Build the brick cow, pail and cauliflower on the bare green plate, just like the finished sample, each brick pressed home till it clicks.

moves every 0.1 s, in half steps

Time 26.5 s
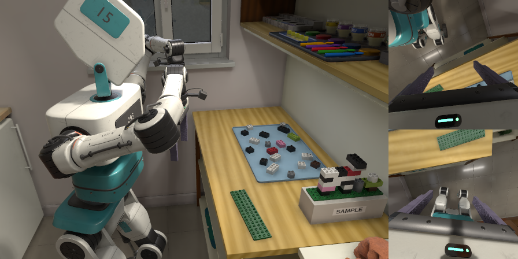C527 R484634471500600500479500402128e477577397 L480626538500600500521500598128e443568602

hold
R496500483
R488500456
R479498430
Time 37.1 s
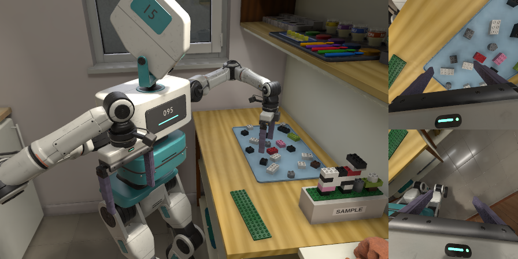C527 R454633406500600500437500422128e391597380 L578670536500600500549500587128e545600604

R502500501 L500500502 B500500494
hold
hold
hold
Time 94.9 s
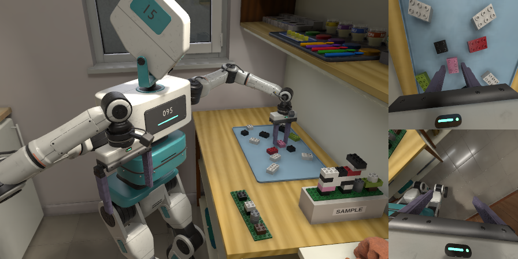C527 R453633406500600500436500423128e390597380 L608693581500600500403500475050e541605607

hold
hold
hold
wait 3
L498468499
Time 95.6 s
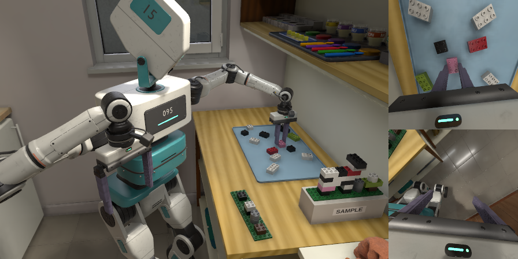C527 R453633406500600500436500423128e390597380 L608693581500600500403500475030e541605607

L493440487
L471450454
L450474418
L439490402
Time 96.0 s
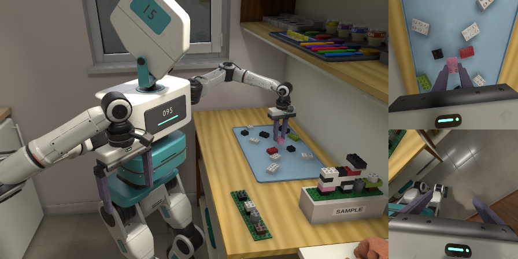C527 R453633406500600500436500423128e390597380 L602683571501600501403501475030e538603609

L436496397499502502500
L436498397
L436498397498502501500
L436500397
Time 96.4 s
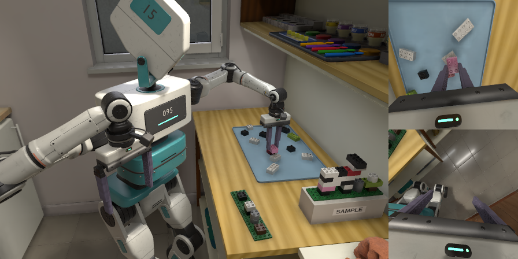C527 R453633406500600500436500423128e390597380 L588682548501600500403501476030e541604607

L436500397
L438500398501502502500
L438498396e556518444
L438498396e557514435
